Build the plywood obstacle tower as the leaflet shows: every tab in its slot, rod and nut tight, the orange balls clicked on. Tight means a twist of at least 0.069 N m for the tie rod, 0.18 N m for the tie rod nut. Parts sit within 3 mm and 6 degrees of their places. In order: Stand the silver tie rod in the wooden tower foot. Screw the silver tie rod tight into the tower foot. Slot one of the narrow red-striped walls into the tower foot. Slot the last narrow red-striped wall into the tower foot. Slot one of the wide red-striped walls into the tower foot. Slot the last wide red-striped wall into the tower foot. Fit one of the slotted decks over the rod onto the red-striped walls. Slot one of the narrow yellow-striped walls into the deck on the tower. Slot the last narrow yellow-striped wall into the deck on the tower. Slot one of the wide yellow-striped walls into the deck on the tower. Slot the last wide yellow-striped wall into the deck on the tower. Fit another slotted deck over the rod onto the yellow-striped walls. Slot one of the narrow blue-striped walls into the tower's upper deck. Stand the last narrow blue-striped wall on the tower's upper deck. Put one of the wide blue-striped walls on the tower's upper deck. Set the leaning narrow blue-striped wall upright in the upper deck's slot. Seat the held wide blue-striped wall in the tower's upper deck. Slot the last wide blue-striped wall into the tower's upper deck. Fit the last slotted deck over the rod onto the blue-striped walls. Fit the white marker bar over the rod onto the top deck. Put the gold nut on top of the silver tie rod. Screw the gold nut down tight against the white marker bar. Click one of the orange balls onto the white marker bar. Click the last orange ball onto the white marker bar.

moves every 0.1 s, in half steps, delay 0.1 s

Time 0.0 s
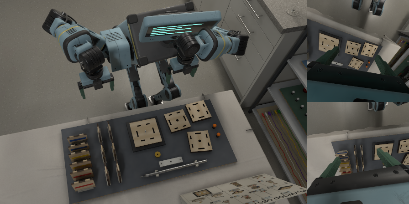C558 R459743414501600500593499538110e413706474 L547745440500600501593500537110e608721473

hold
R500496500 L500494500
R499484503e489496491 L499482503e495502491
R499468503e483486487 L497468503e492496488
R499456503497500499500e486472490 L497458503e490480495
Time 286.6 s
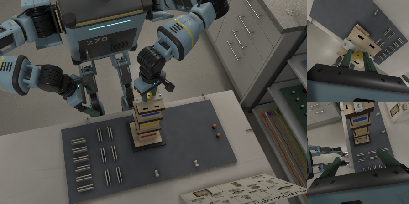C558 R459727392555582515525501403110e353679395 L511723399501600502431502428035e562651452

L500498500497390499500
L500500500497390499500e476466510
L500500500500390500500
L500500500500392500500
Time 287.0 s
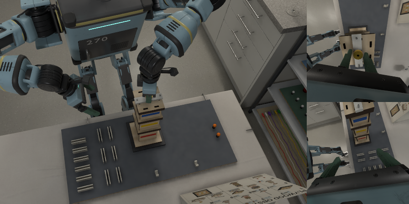C558 R459726392555582515525501403110e353679395 L511723399501600502507502400035e557645454

L500502500500406500500
L500498500497420499500e468470511
L501498502499440498465e441452518
L501500502500504500500
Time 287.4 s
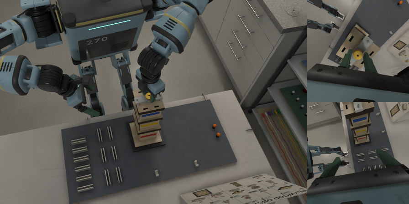C558 R459726392555582515525501403110e353679395 L511723399500600503568502427035e551639456

L499498498501572502500e539530491
L498500501503606501500e566556482
L500500500501612502500
L498500501501612502500
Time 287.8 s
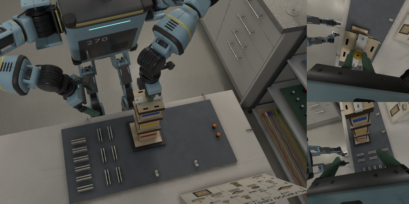C558 R459726392555582515525501403110e353679395 L511723399501600502523502403025e553641455

L498500501503612501500
L500500500503612501500
L501500502503612501500
L499500503503610501500
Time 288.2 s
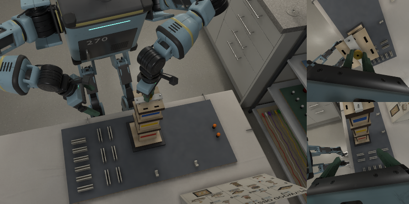C558 R459726392555582515525501403110e353679395 L511723399501600502443502418025e560649453

L498500501503610501500e515524493
L498500501503610501500
L498500501500610500500
L498500501501610502500
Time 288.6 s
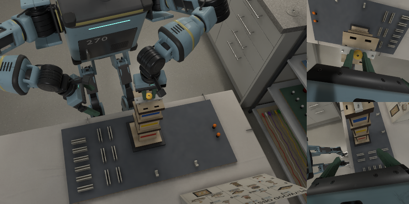C558 R459726392555582515525501403110e353679395 L511723399501600501401501487025e564655451

L498500501503612501500
L498500501503612501500e509522495
L498500501503610501500
L498500501503610501500
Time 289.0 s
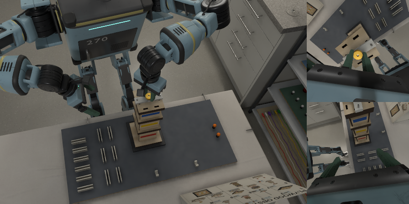C558 R459726392555582515525501403110e353679395 L511723399501600500424501565025e566661450

L498500501503610501500
L498500501503610501500e509524495
L498500501503610503500
L496500501503610503500e505518496
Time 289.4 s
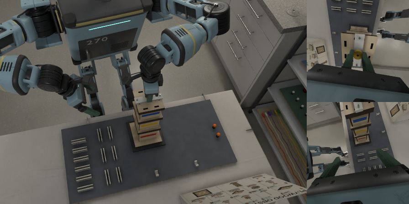C558 R459726392555582515525501403110e353679395 L511723399501600500497500600025e568666449

L496500501503610501500
L496500501503608501500
L496500501503606501500e502506499
L496500501503608501500
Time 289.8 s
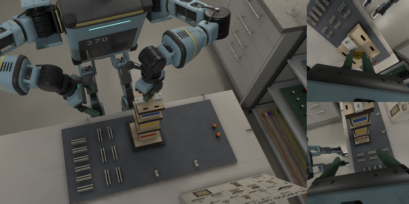C558 R459726392555582515525501403110e353679395 L511723399499600501571500571025e569671448

L496500501503610501500
L496500501503612501500
L496500501501606502500e498512494
L496500501501570502500
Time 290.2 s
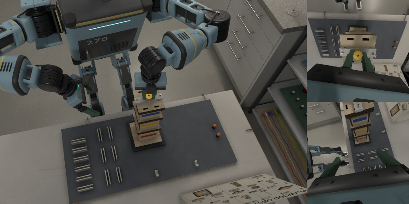C558 R459726392555582515525501403110e353679395 L511723399500600502600500496025e570673447

hold
hold
hold
L496500501500454500510
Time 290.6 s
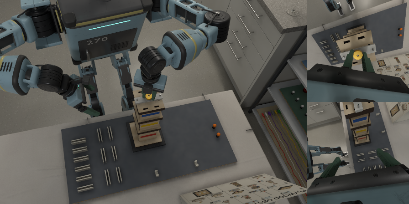C558 R459726392555582515525501403110e353679395 L511723399500600502597501476025e570674447

L496500501500408500500
L498500501500390500500e500482506
L500500500500390500500
L502500499500390500500
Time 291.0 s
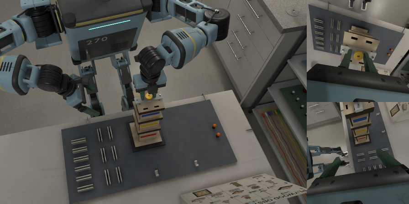C558 R458726392555582515525501403110e353679395 L511723399500600502592500539035e569672447

L500502500500388500500e498478507
L500500500500388500500
L500498500499390498500
L500500500499390498500e497480505
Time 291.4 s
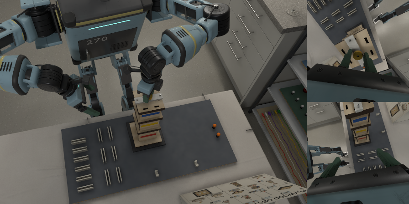C558 R459726392555582515525501403110e353679395 L511723399499600502533499594035e569667448

L502500499497390499500
L502500499498390501500e495472510
L500500500500390500500
L500498500500390500500
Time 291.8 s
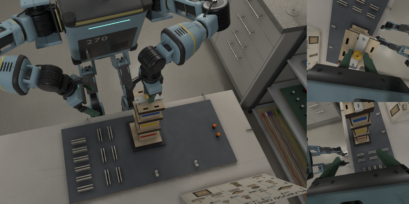C558 R459727392555582515525501403110e353679395 L511724399500600501452499588035e567663449

L500498500499390498500e487472506
L500500500499388498500
L500500500499390498500
L500498500498390501500e486470509
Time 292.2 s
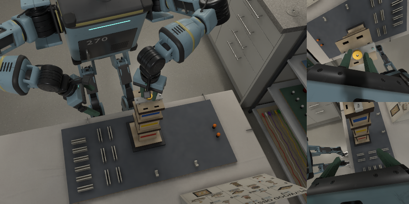C558 R459726392555582515525501403110e353679395 L511723399501600501403500524035e565657451

L502500499498390501500
L501500502499390498500
L500500500499390498500
L500498500500390500500e477468508
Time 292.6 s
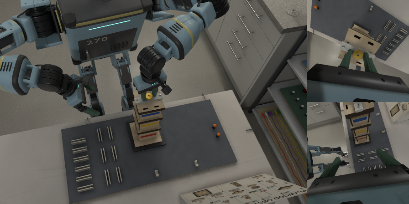C558 R459726392555582515525501403110e353679395 L511723399501600502417502444035e562651452

L500500500500388500500
L500500500499390498500
L502500499499390498500
L502498499497392499500e468466511
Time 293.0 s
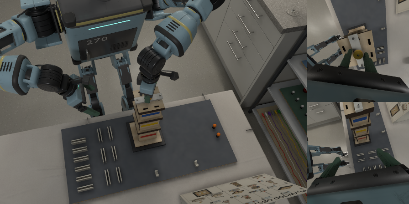C558 R459726392555582515525501403110e353679395 L511723399501600502486502401035e556644454

L500500500498390501500
L498500501500394500500
L501500502500404500465e455466511
L502500499500472500500
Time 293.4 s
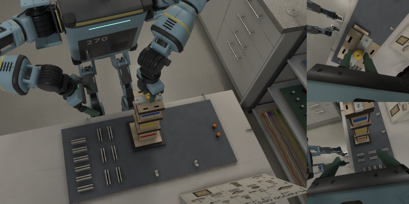C558 R459726392555582515525501403110e353679395 L510723399500600502562502421035e549638456

L498498501500554500500e533526491
L498500501503600501500e564554483
L500500500503612501500
L498500501501614502500
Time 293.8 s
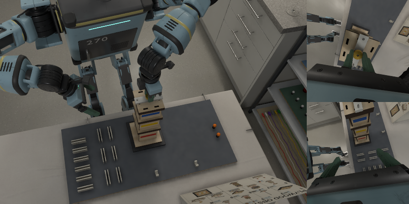C558 R459726392555582515525501403110e353679395 L511723399500600502528502404025e553641455

L498500501501612502500
L498500501503610501500
L498500501503612501500
L499500503503612501500
